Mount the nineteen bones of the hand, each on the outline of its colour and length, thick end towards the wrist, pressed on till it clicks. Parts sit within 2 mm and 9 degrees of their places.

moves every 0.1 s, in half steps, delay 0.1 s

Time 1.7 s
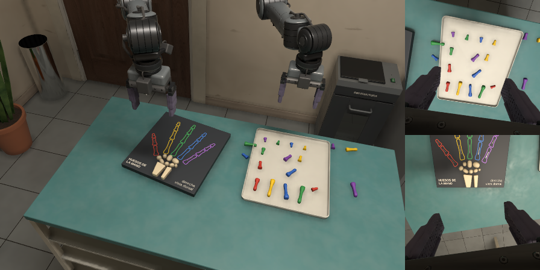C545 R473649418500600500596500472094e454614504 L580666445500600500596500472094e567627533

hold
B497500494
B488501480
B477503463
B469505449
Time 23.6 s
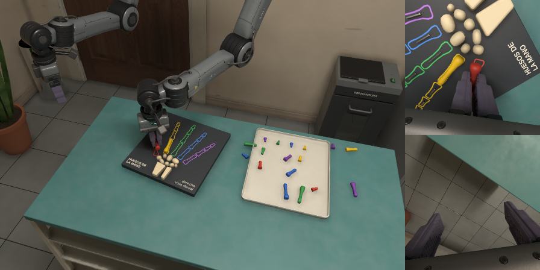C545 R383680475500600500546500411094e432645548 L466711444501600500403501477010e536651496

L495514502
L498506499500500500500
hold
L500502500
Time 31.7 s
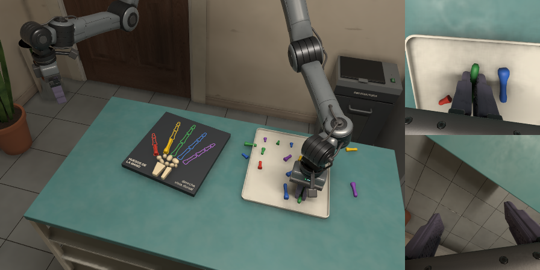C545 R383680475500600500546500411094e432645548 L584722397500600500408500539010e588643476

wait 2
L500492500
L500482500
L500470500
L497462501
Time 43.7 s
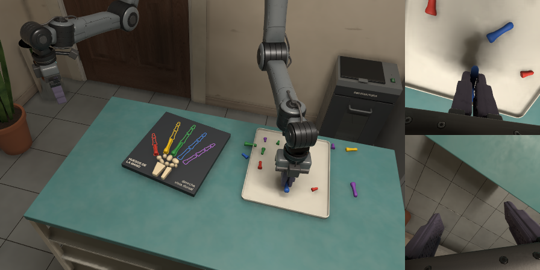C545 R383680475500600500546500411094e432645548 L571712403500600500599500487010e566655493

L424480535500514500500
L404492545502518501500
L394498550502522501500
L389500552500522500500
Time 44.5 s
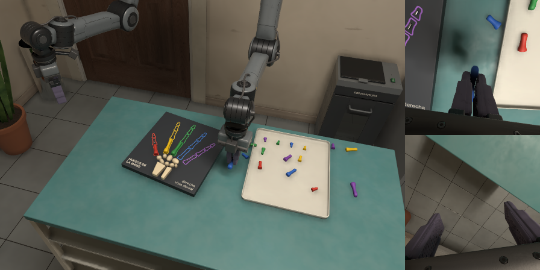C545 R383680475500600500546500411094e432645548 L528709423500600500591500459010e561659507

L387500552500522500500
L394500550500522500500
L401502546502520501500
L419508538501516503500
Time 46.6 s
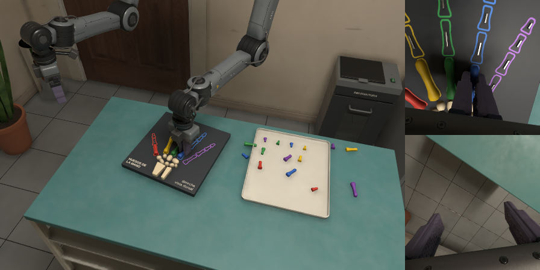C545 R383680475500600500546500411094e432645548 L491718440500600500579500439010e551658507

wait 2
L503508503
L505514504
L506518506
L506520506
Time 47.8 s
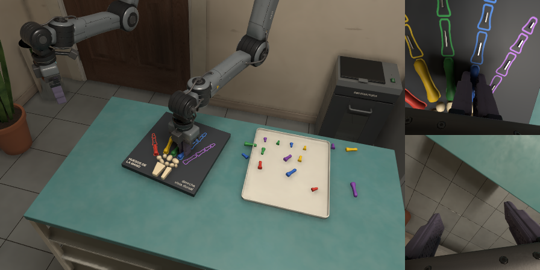C545 R383680475500600500546500411094e432645548 L491718440500600500579500439010e551658507

hold
hold
hold
hold
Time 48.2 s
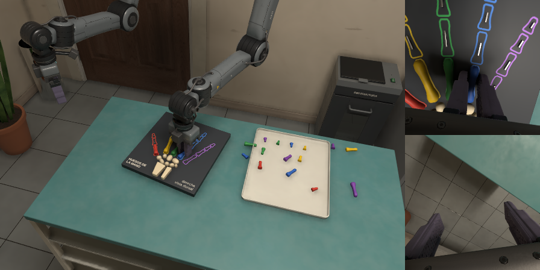C545 R383680475500600500546500411094e432645548 L491718440500600500579500439018e551658508

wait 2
L500492500
L500482500
L500472500
L503468499500500500509
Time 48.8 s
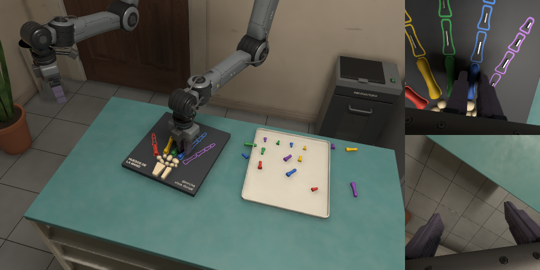C545 R383680475500600500546500411094e432645548 L491716440500600500579500439018e552658508

L514468496
L530472492501498498500
L556484484501494498500
L580494477500490500500
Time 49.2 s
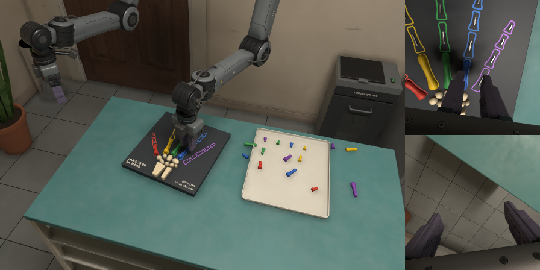C545 R383680475500600500546500411094e432645548 L496709439500600500580500440027e553658508

L599498471500488500500
L612500469500486500500
L616500466500486500500
L617500467500486500500
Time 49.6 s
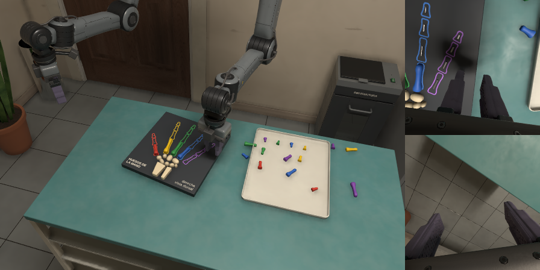C545 R383680475500600500546499411094e432645548 L519709432500600500585500448027e560659512

L617500467501486498500
L616500466501488498500
L616500464500488500500
L618500465498486499500
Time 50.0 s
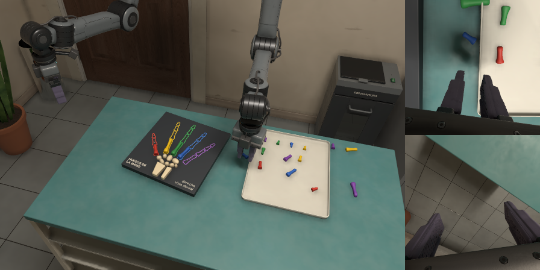C545 R383680475500600500546499411094e432645548 L545709425500600501590501457027e563660514

L618500465499486497500
L616500466501486498500
L616500464500486500500
L616500466498486499500
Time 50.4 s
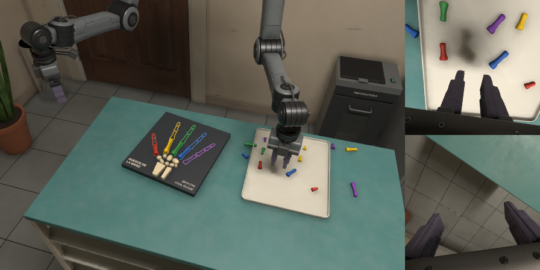C545 R383680475500600500546499411094e432645548 L571709418500600501594501467027e566659509

L617500467499486497500
L617500467501488498500
L618498465500488500500
L617500467500486500500
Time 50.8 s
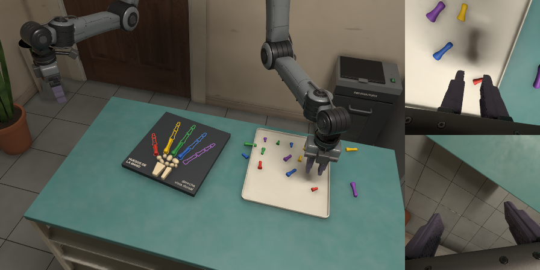C545 R383680475500600500546499411094e432645548 L598709410500600500597500476027e571656499

L613504467501486498500
L604508468499488497500
L585516474498490499500
L563526484500492500500
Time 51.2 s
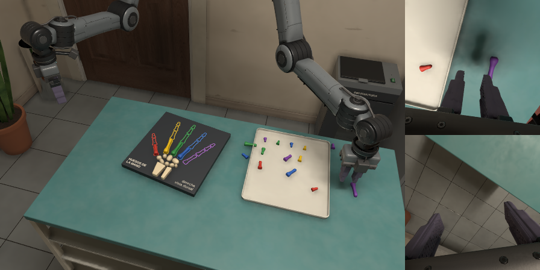C545 R383680475500600500546499411094e432645548 L622710403500600500599500486027e582650486

L535528491
L517526495499498497500
L504518499
L500510500
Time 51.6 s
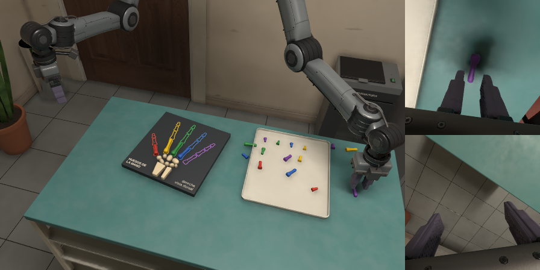C545 R383680475500600500546500411094e432645548 L629716401500600500599500489027e587645480

hold
hold
hold
hold
L500508500500502500500
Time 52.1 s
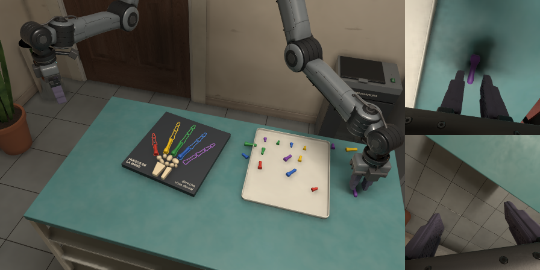C545 R383680475500600500546500411094e432645548 L629717401500600500599500489027e588645480

L499518502
L499524502
L499526502500502500500
L498522499
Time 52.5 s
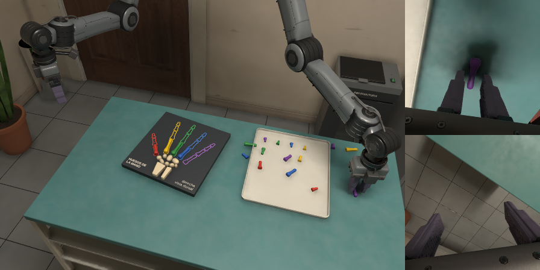C545 R383680475500600500546500411094e432645548 L629721402500600500599500488027e588645480

L498514499
L500506500
hold
hold
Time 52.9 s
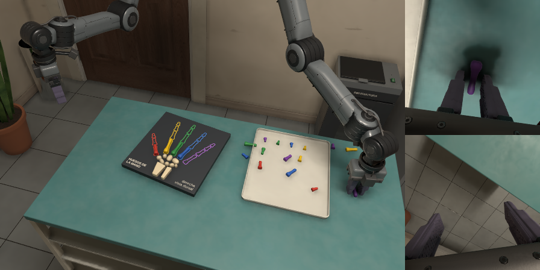C545 R383680475500600500546500411094e432645548 L629723402500600500599500488027e588644479

L500500500500500500473
hold
hold
hold
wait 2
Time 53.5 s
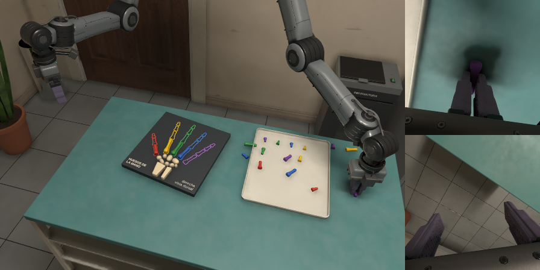C545 R383680475500600500546500411094e432645548 L629724402500600500599500488010e588644479

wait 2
L500492500
L500482500
L499470502
L497460501500498500500
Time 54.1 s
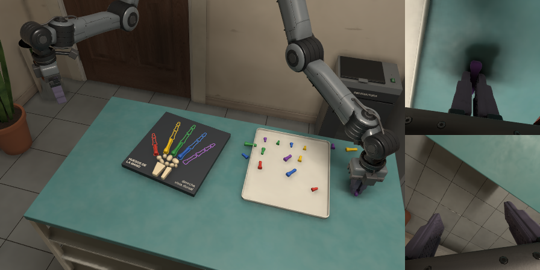C545 R383680475500600500546500411094e432645548 L629722402500600500599500488010e588645480

L486454504500492500500
L472454507500486500500
L447466513502474501500
L424478518502460501500
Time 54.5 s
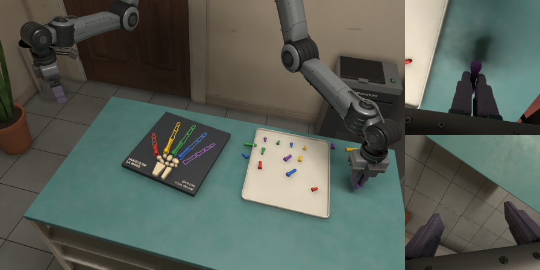C545 R383680475500600500546500411094e432645548 L626712403501600499600499493010e585648483

L405490524500450500500
L393498528500446500500
L388500529499444502500
L387500526501442503500
